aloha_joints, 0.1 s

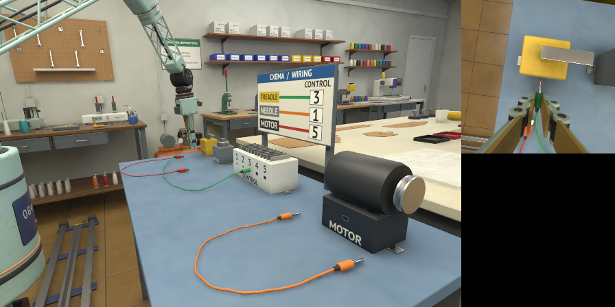R joints -36 51 94 -6 31 40, 745 489 67, 9 0 -100, 0 -100 0, 13. Torso joints 161. Camera 358 -787 334, 42 88 -24, 90 -44 -4
[-0.620, 0.891, 1.636, -0.100, 0.544, 0.703, 0.07, 0.161]

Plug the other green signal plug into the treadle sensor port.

[-0.615, 0.898, 1.619, -0.098, 0.552, 0.696, 0.00, 0.161]
